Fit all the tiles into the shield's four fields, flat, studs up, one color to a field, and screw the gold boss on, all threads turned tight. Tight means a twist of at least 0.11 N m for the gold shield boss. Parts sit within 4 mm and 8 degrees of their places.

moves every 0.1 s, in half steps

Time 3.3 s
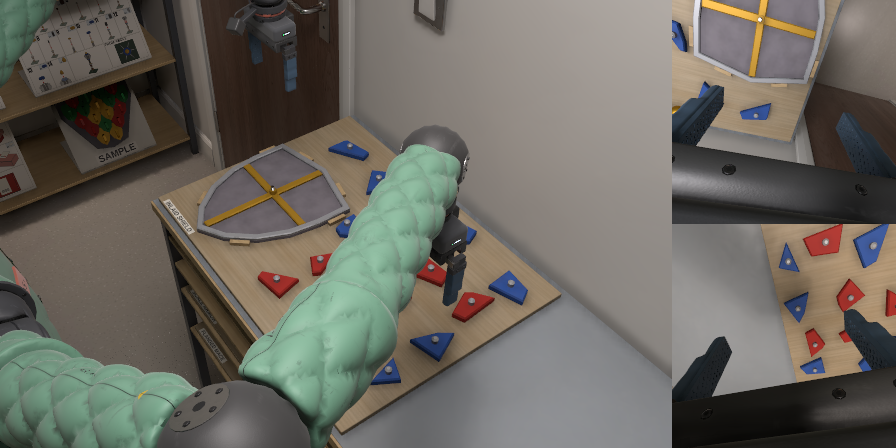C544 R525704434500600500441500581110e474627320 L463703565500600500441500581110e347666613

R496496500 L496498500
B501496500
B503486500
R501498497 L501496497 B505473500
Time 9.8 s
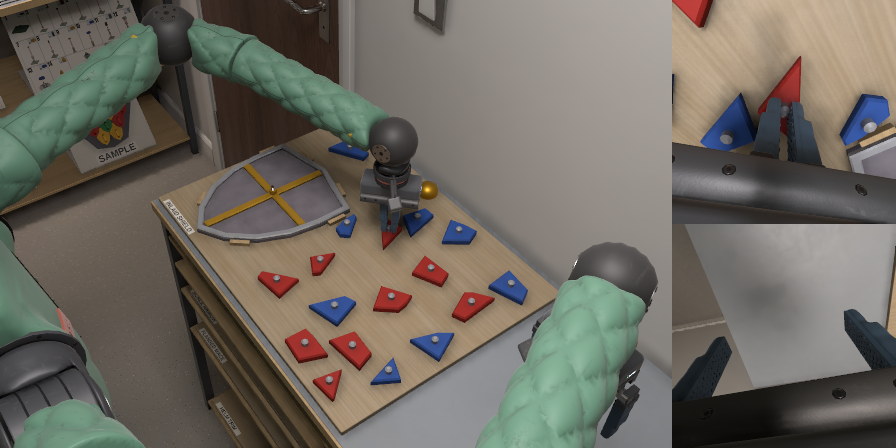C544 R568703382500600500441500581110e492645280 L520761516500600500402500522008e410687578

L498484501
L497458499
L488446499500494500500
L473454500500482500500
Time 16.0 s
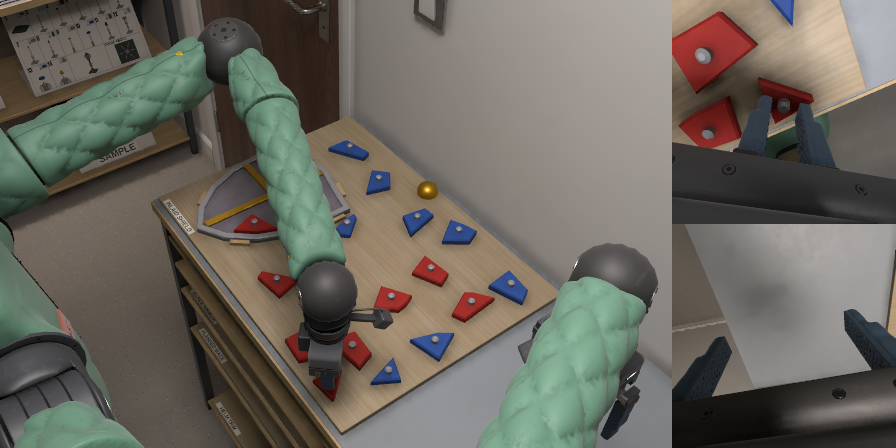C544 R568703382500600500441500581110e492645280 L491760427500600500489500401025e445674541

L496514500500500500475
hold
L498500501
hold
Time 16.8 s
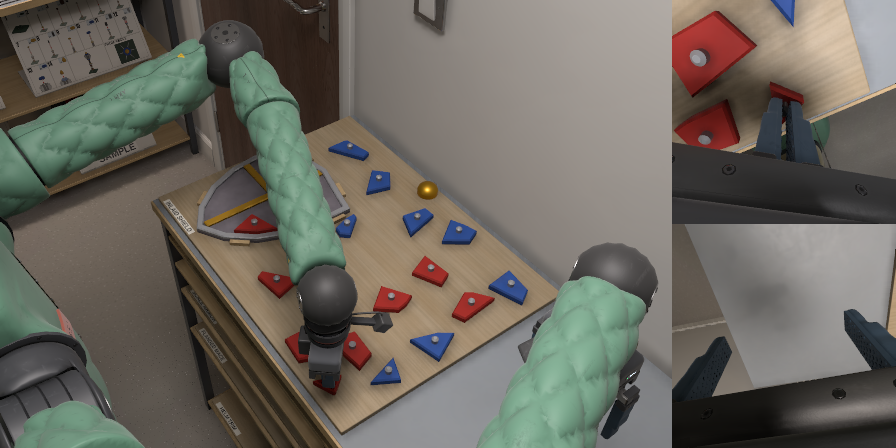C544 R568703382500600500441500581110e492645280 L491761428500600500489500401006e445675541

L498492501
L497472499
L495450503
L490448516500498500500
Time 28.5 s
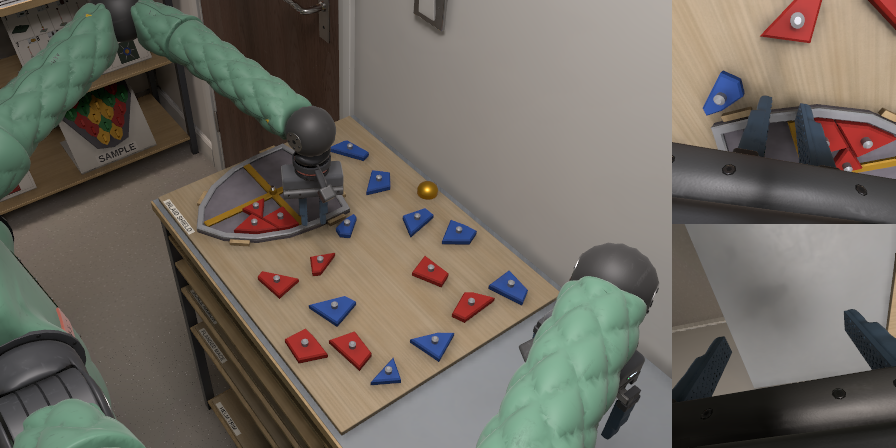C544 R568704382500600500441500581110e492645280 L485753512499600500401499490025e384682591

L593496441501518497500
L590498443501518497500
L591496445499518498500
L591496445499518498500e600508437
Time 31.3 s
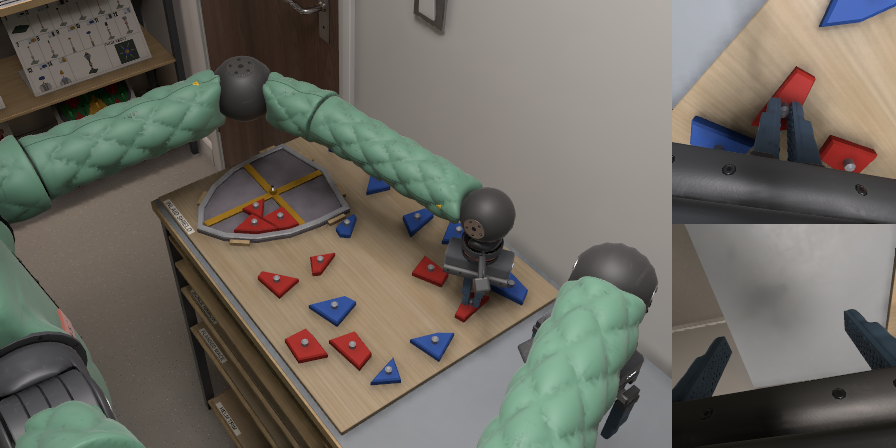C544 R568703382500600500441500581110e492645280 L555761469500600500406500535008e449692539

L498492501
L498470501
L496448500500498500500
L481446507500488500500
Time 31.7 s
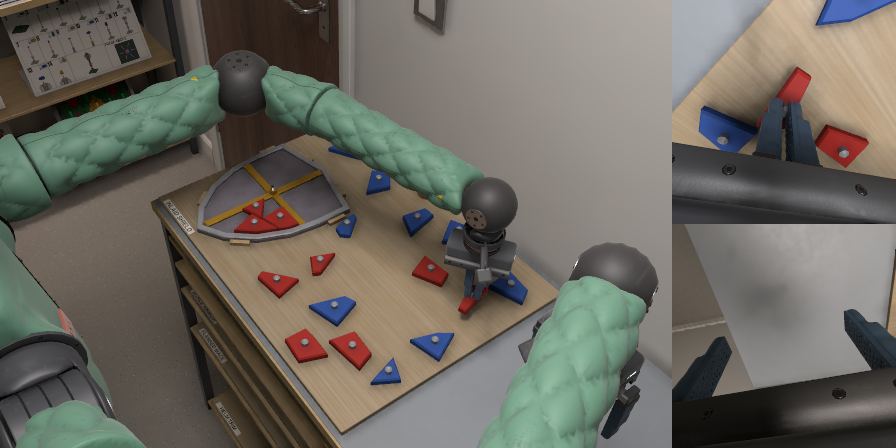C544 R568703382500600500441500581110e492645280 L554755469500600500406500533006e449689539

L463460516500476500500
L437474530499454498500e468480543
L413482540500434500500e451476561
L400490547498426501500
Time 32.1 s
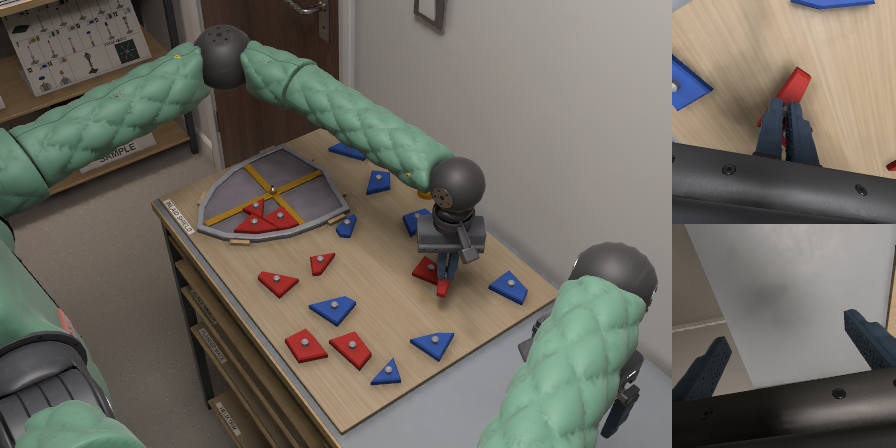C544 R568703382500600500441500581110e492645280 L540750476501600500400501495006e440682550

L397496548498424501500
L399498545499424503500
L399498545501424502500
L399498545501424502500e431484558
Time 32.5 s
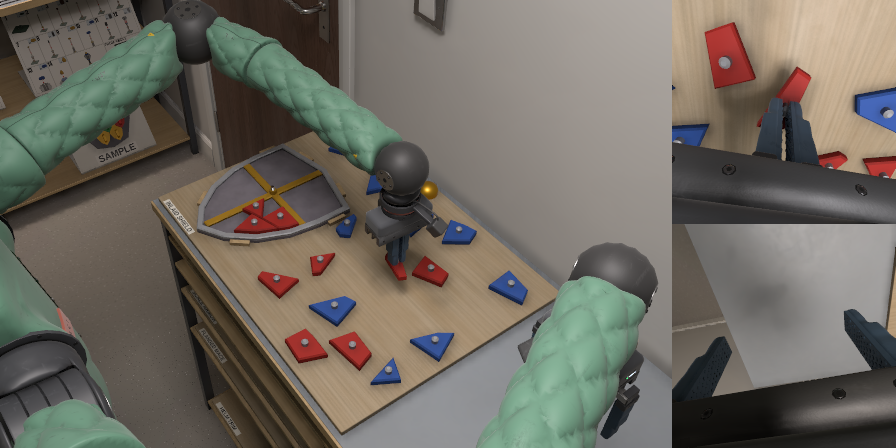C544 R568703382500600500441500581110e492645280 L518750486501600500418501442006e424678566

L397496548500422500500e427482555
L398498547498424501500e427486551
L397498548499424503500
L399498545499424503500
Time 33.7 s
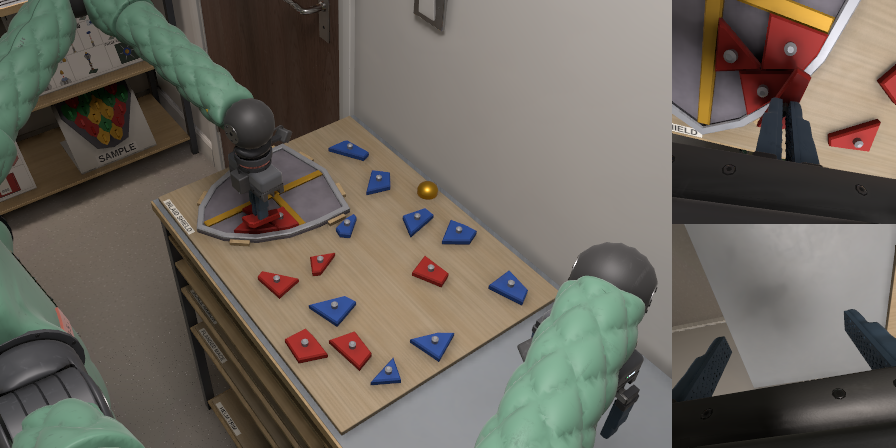C544 R568703382500600500441500581110e492645280 L454750516501600500569500428006e362671596

L406504544501428502500e397506519
L427506533498446501500e421510512
L454510519498466501500
L478518509501482502500
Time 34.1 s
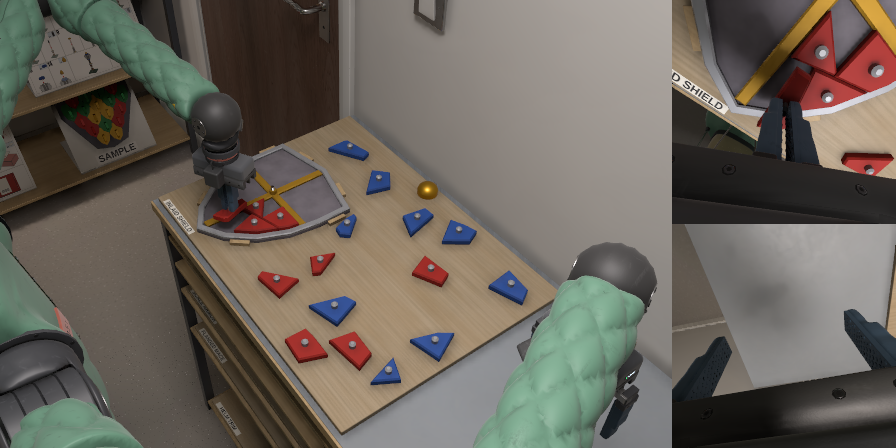C544 R568703382500600500441500581110e492645280 L441752522500600499590499457006e343672598

L493522504
L498516501
hold
hold
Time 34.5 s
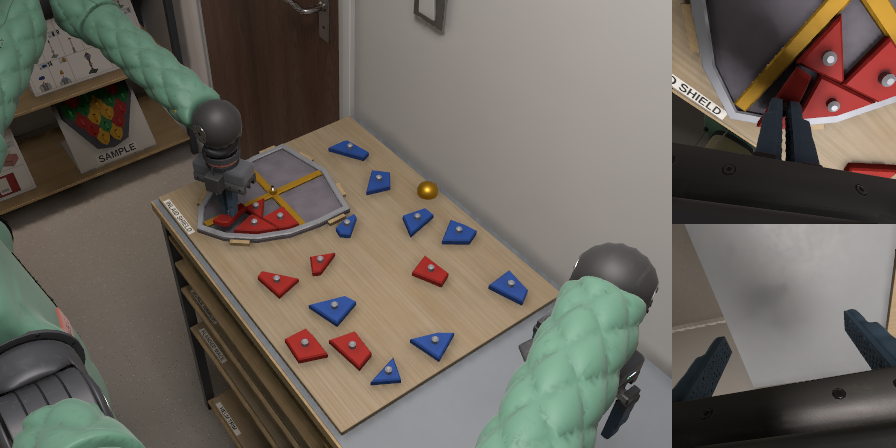C544 R568703382500600500441500581110e492645280 L440755523500600500591500458006e343674599

hold
L498500501500498500500
L499504503500496500500
L496510502
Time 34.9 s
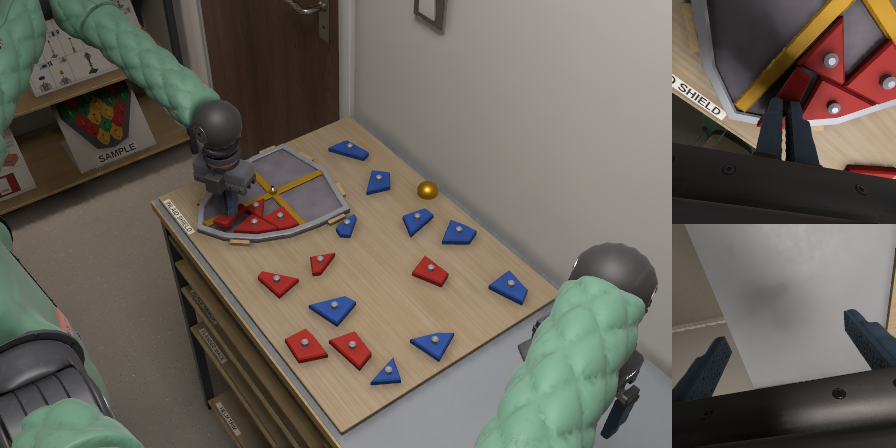C544 R568703382500600500441500581110e492645280 L441756523500600500591500459006e343674599

L496514502
L498514501
L497512499500500500514
L497506499
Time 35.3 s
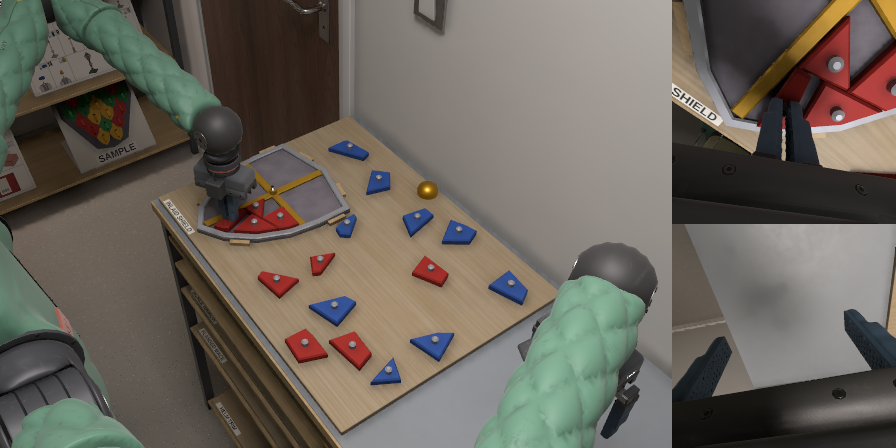C544 R568703382500600500441500581110e492645280 L440759523500600500591500459006e344676599

hold
hold
hold
hold
L496482502
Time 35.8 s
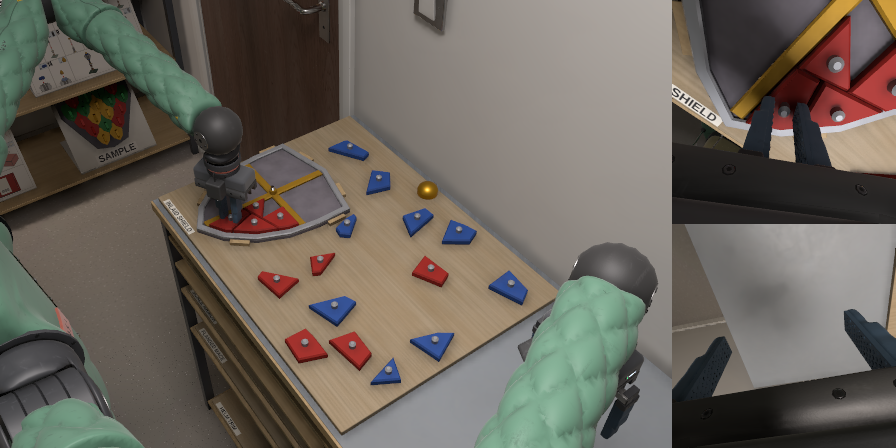C544 R568703382500600500441500581110e492645280 L440759523499600500591500459020e344676599

L500466500499498498500
L515466494499494498500
L536476486500492500505e550480492
L571486477500484500500e591478485
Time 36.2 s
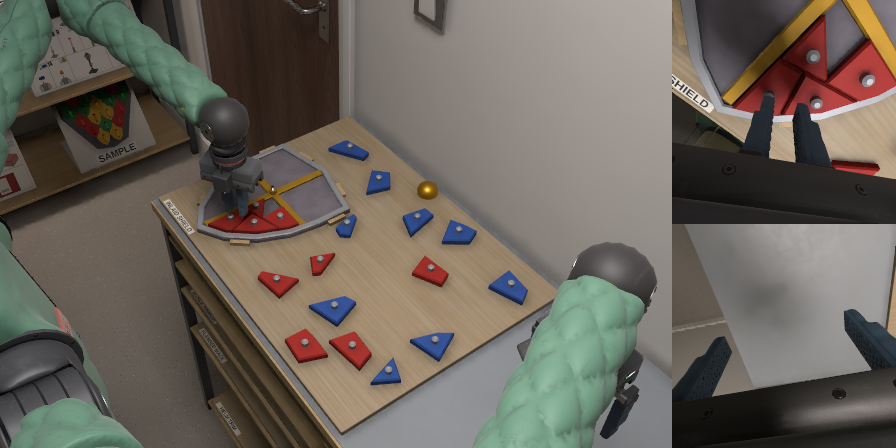C544 R568703382500600500441500581110e492645280 L446753521500600500593500464020e347673598

L601492469500476500500e622480476
L611498463500474500500
L611498463500474500500
L611496463499472498500
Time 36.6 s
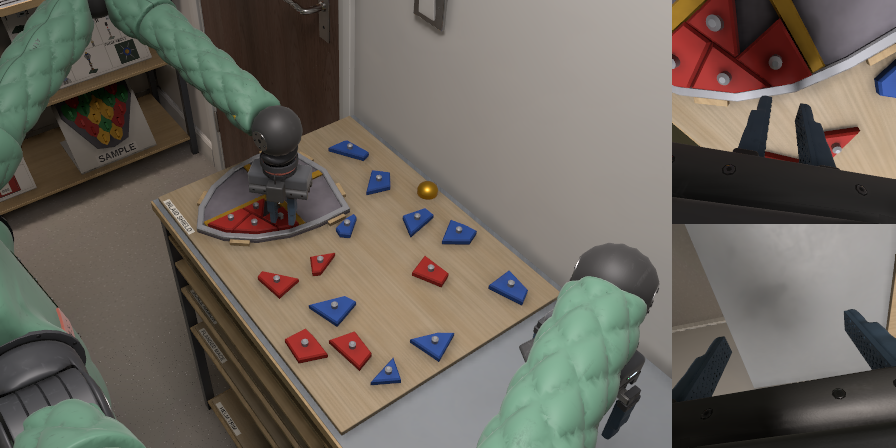C544 R568704382500600500441500581110e492645280 L471753513499600500599501483025e373669592

L611496463501472497500e618498458
L611496463501472497500e616494450
L613496462499474498500
L612498465499474498500
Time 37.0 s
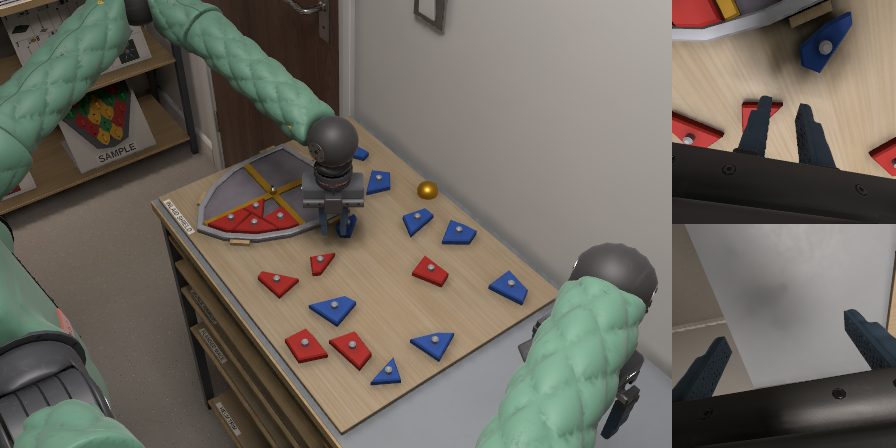C544 R568703382500600500441500581110e492645280 L496753505499600500600501503025e396668582

L614498464501472497500
L611496466501474497500
L610496464499474498500
L611496463499472498500
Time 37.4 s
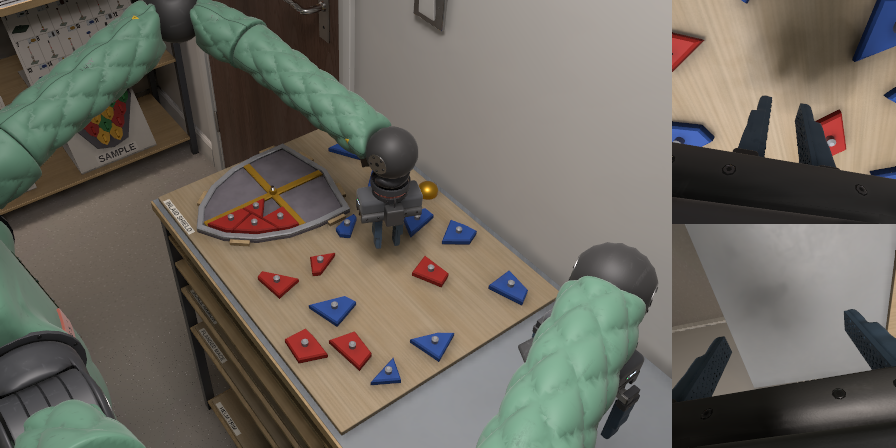C544 R568703382500600500441500581110e492645280 L521753497499600499597501524025e416670570

L614498464501472497500e598514419
L612498465502474499500
L612496465502474499500
L611496466501472497500
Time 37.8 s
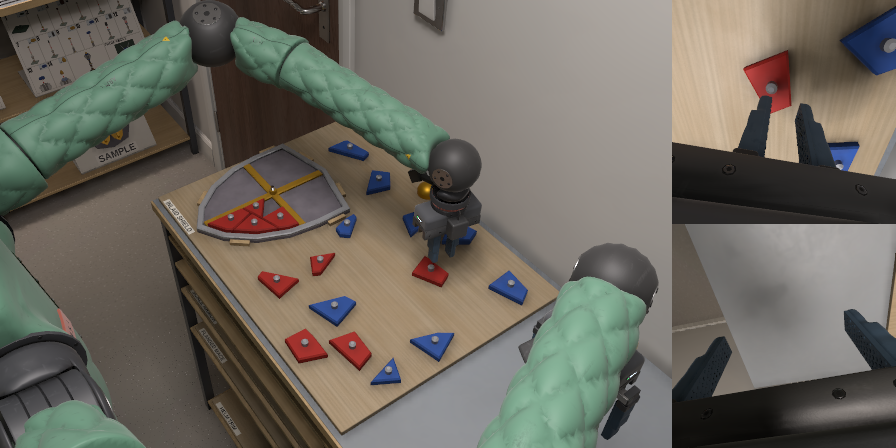C544 R568703382500600500441500581110e492645280 L546753489499600500591501543025e435672553

L614496464501472497500
L611502466501474497500
L606506466501474497500
L580510477501480497500
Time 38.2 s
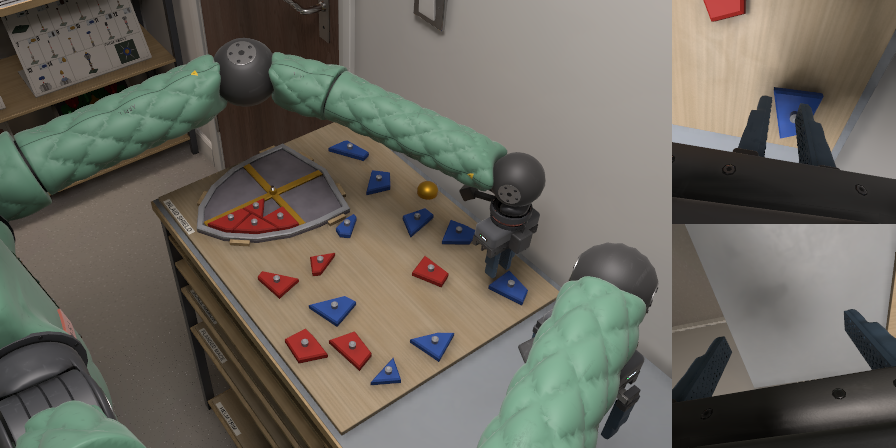C544 R568703382500600500441500581110e492645280 L570754481499600500580501559025e451678531

L549516486501488497500
L521510498501494497500
hold
hold
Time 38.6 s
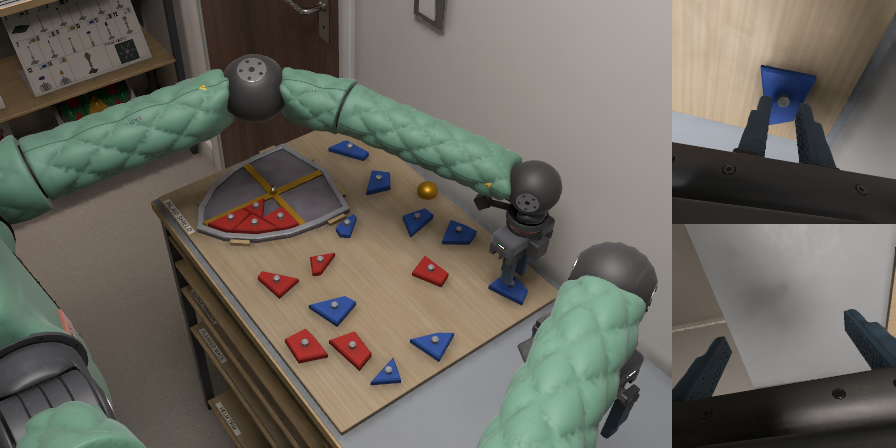C544 R568703382500600500441500581110e492645280 L574756480500600500578500563025e456681524

hold
L497510499
L497522499
L497522499
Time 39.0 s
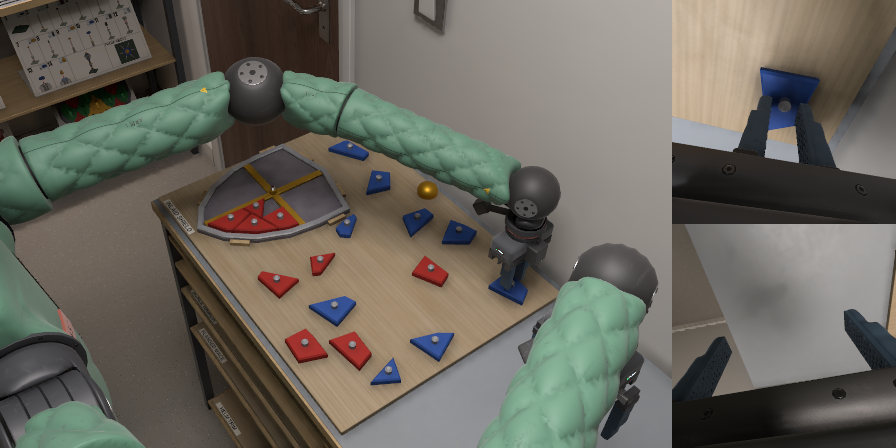C544 R568703382500600500441500581110e492645280 L574760479500600500578500562025e456683524

L498514501500500500475
hold
L496498500
L496496500
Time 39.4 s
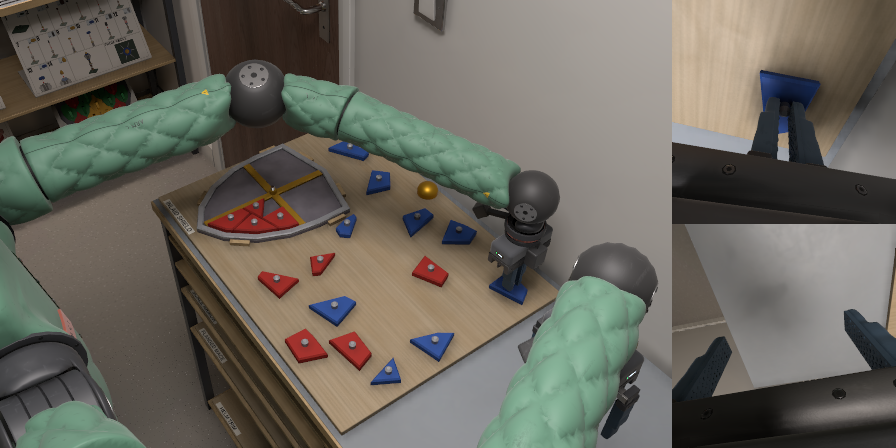C544 R568703382500600500441500581110e492645280 L574761479500600500578500562010e456684524

hold
hold
hold
hold
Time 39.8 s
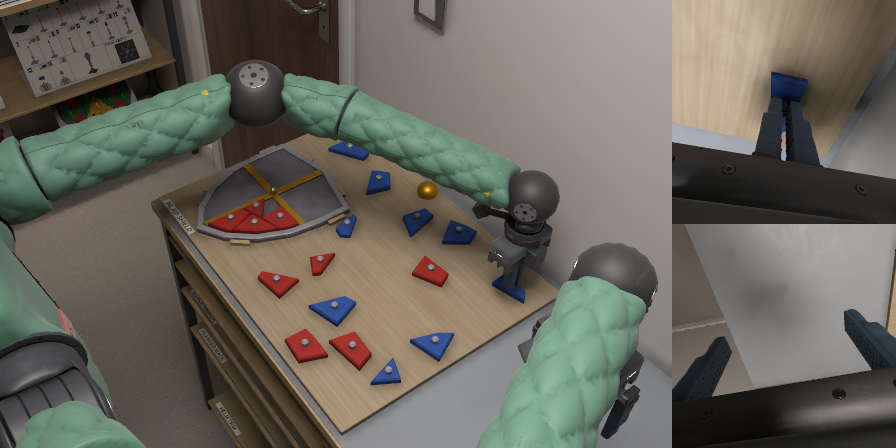C544 R568703382500600500441500581110e492645280 L574761480500600500578500562006e456684524

L498492501
L498470501
L494448501499502498500
L481446512499510498500
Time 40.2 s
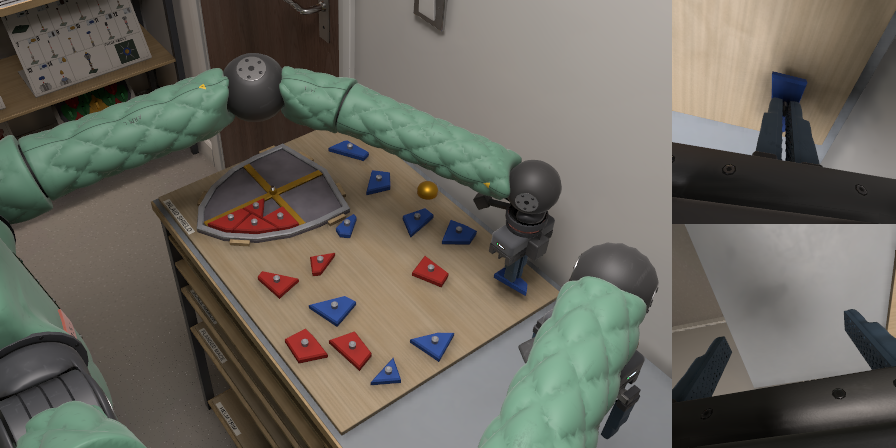C544 R568703382500600500441500581110e492645280 L574755480501600500579499561005e456681524

L464460525500520500500
L437474548498534501500
L412484565498548501500
L401490578500556500500
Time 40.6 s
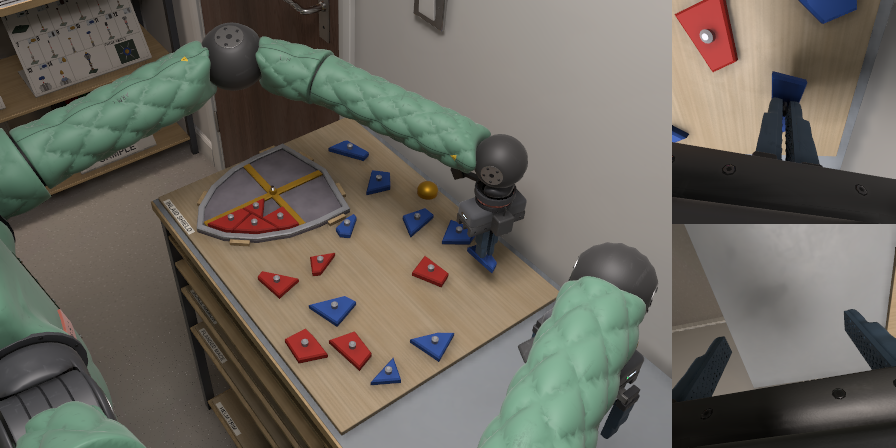C544 R568703382500600500441500581110e492645280 L559750491501600500593499536005e445676540

L400494576501558502500
L397496575501560502500
L400498572499558503500
L401498575499558503500
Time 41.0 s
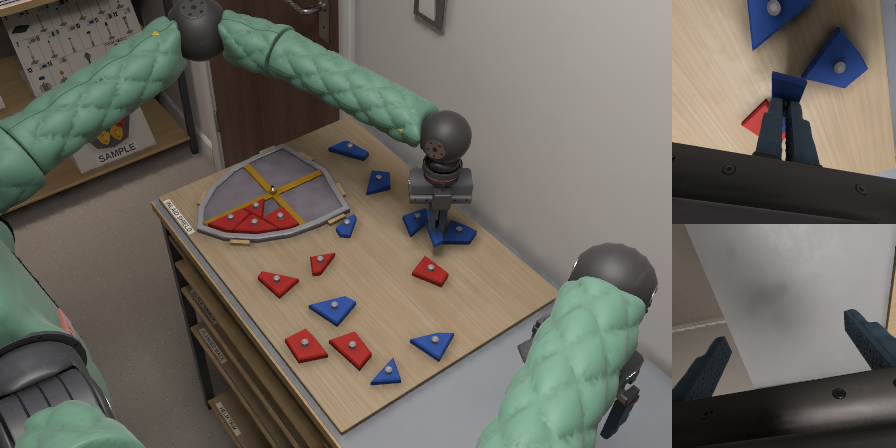C544 R568703382500600500441500581110e492645280 L538750507501600500600499493006e428674561

L399500579499558503500e420506572
L398500577500558500500
L397498575500558500500
L397498575501558502500
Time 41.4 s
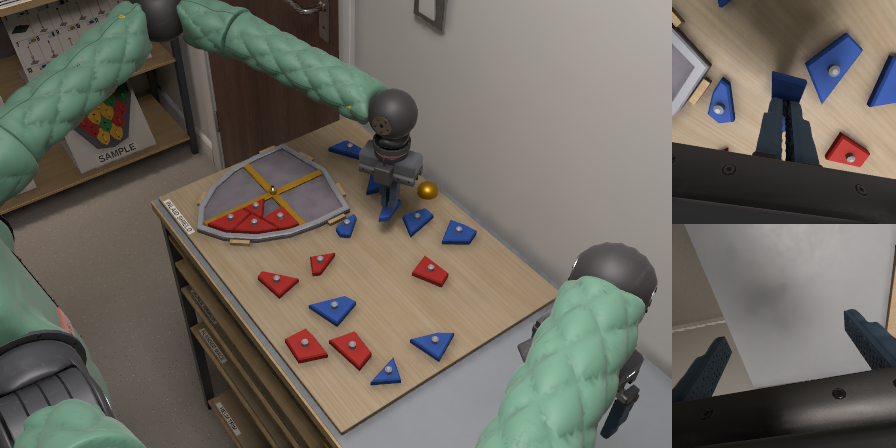C544 R568703382500600500441500581110e492645280 L517750524501600500588499452006e407674578

L400498576499558503500
L400498576499558503500
L398498577500558500500e400512547
L401500573500558500500
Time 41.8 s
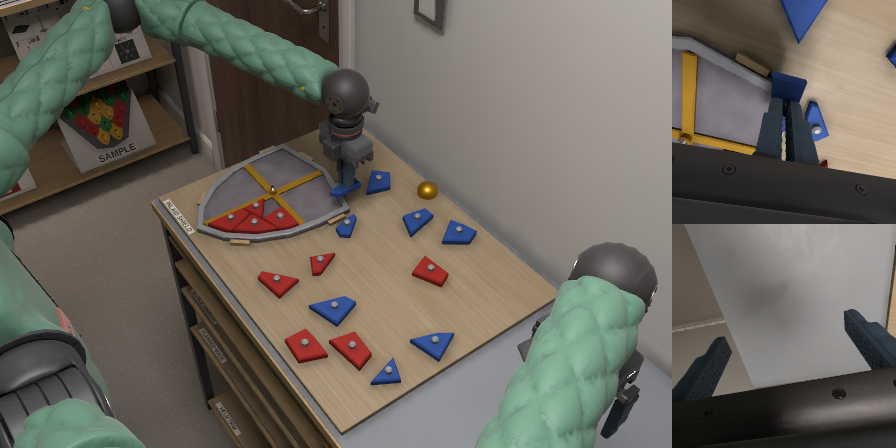C544 R568703382500600500441500581110e492645280 L496750540501600500559500419006e384676590

L404502572500556500500
L427506555501542502500
L453510535501526502500
L477518516
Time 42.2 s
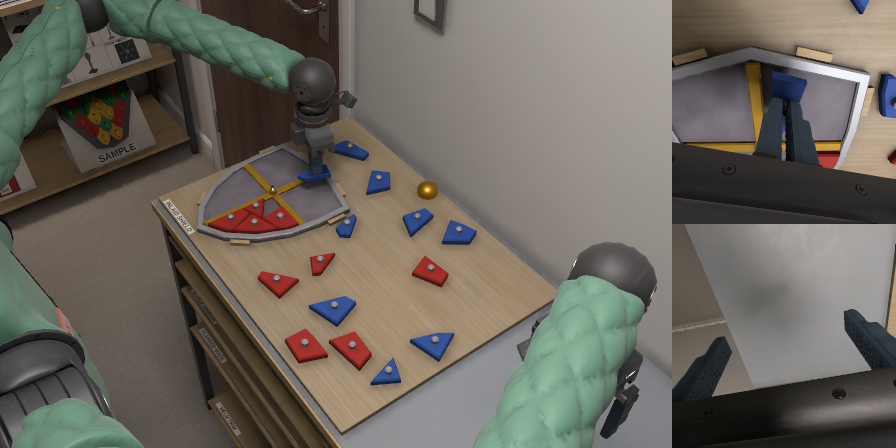C544 R568703382500600500441500581110e492646279 L482752551500600500535500406005e366679596

L493524504500504500500
L497516499
L498504501
hold
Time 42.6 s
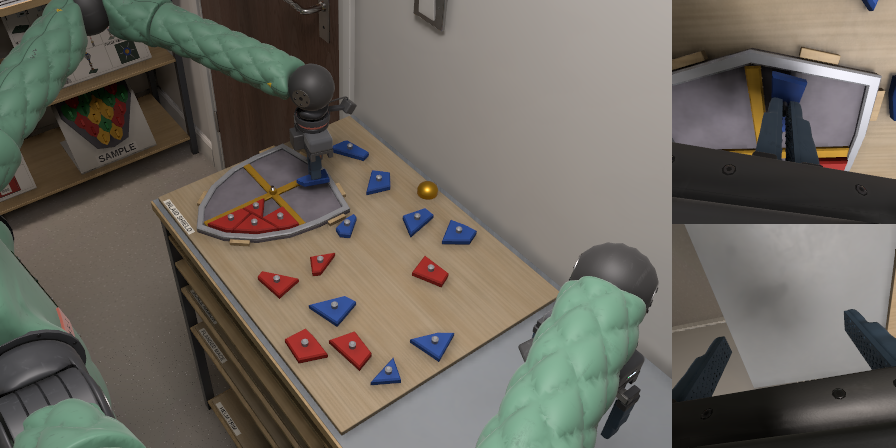C544 R568703382500600500441500581110e492646280 L482755551500600500534500406006e365681597

hold
L496500500500496500500
L496504500500494500500
L496510500e513504498
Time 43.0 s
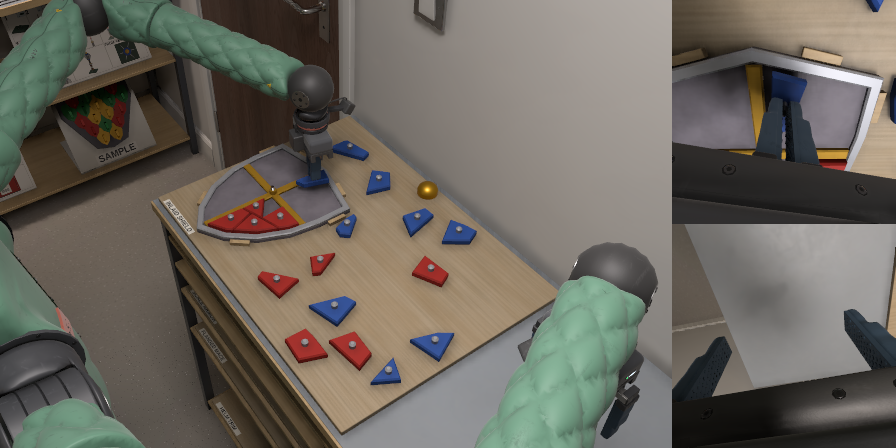C544 R568703382500600500441500581110e492646280 L482756551500600500536500407006e365682597

L496512500e514506497
L497512499e513508498
L498512501500500500514
L498504501
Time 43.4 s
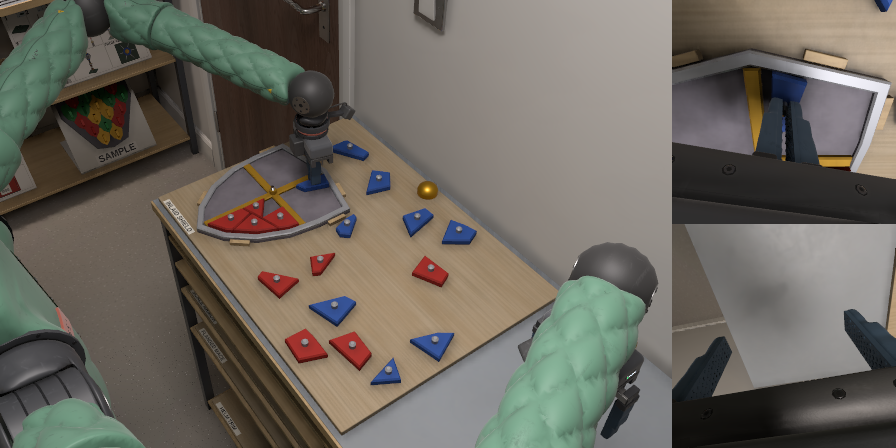C544 R568703382500600500441500581110e492645280 L482759551500600500536500407006e366682597

hold
L497498499
hold
hold
L498480501
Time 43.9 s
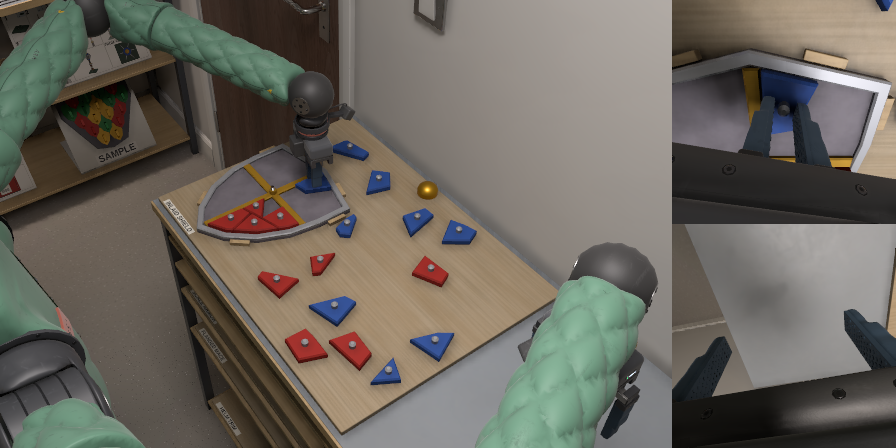C544 R568703382500600500441500581110e492645280 L482759551500600500536500407020e366682597

L500464500
L512466494
L531478482499504498505
L562488468500506500500
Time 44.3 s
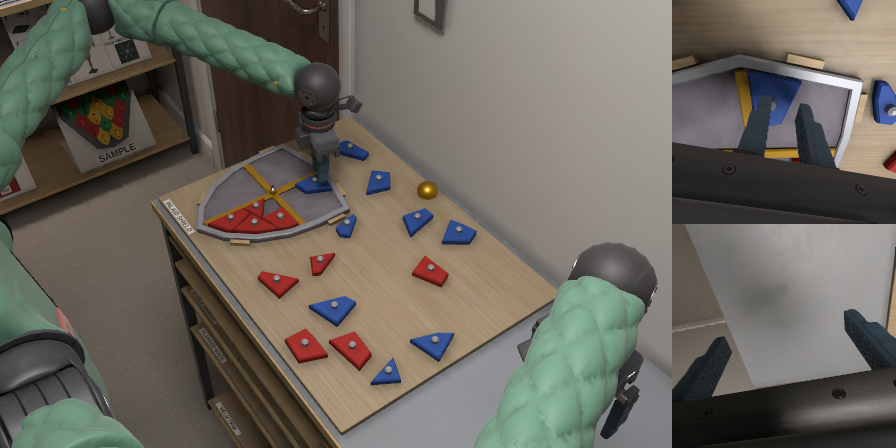C544 R568703382500600500441500581110e492645280 L487753548500600500535500406025e369680596

L588492457500508500500e606496466
L600496449500510500500e616500459
L601494448499510498500e613502453
L598496450499510498500
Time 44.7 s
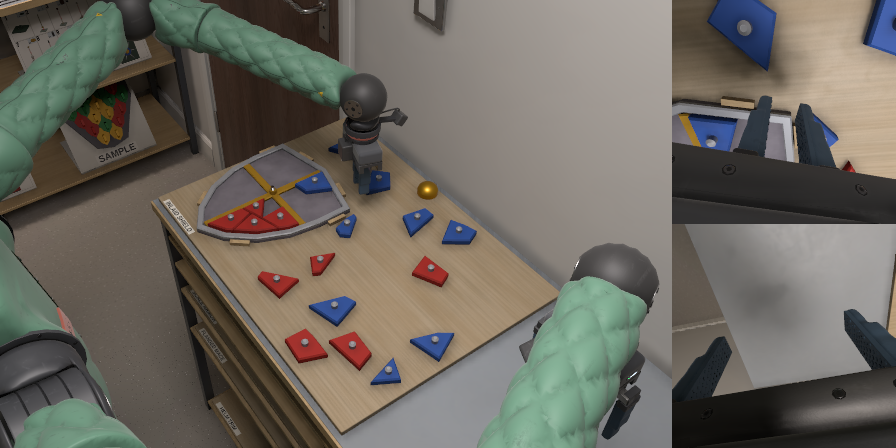C544 R568704382500600500441500581110e492645280 L509753537500600500528500404025e391679588

L599496452501510497500
L601500451502510499500
L596506451500510500500
L575514462499508498500
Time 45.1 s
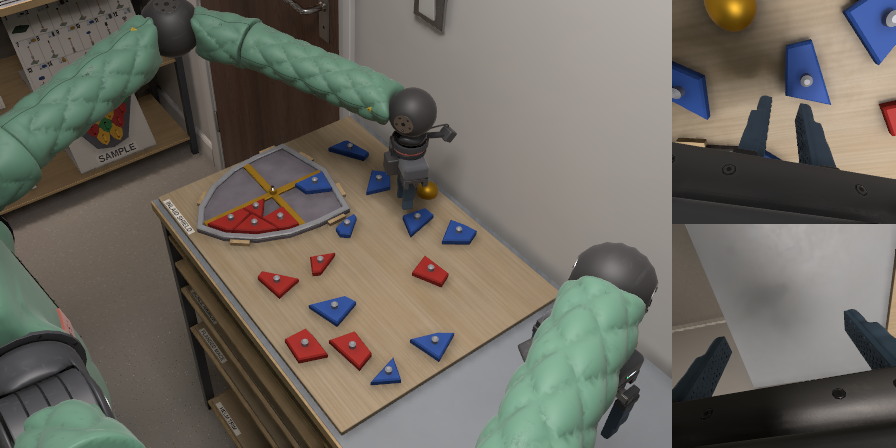C544 R568703382500600500441500581110e492645280 L530754527499600500521500402025e412681576

L546516476501506497500
L516510492
L501500497
hold
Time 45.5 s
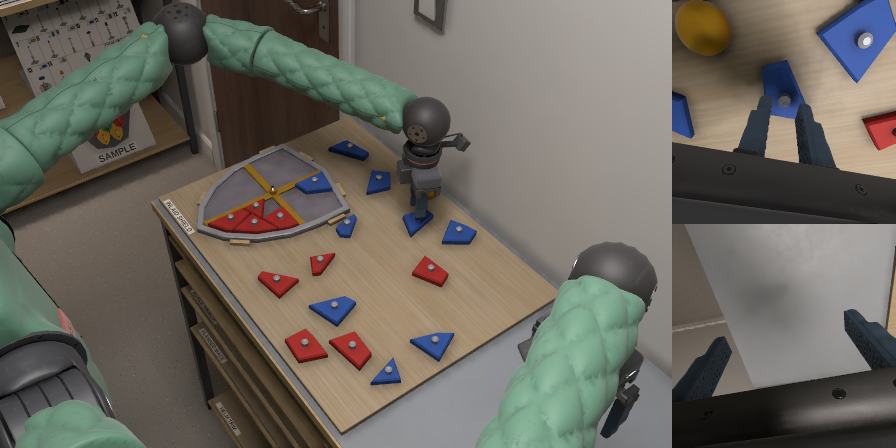C544 R568703382500600500441500581110e492645280 L534756525500600500519500402025e417683572

L498496501
L500500500
L500512500
L498520501
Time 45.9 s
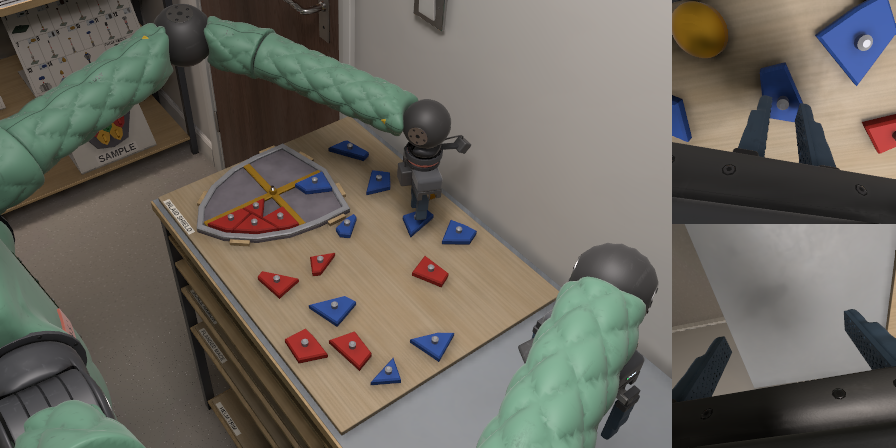C544 R568703382500600500441500581110e492645280 L535758524500600500519500402025e418684572

L496520500
L496512500500500500475
L496506502
hold
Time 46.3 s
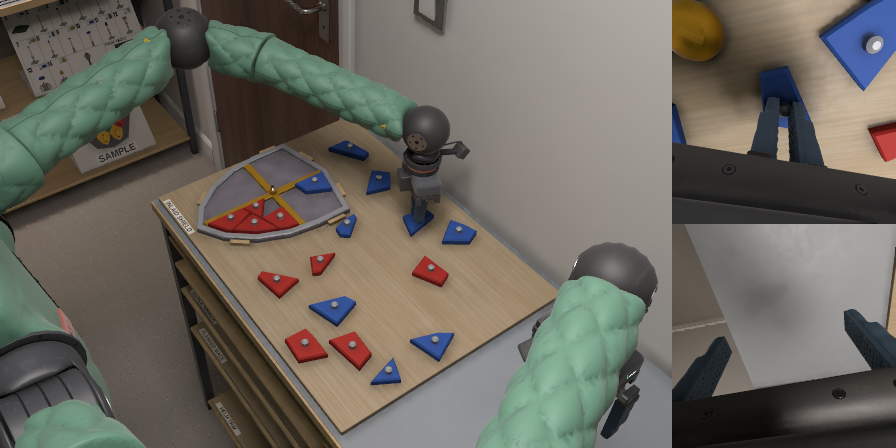C544 R568703382500600500441500581110e492645280 L534761525500600500519500402011e418686572

hold
hold
hold
L497494499
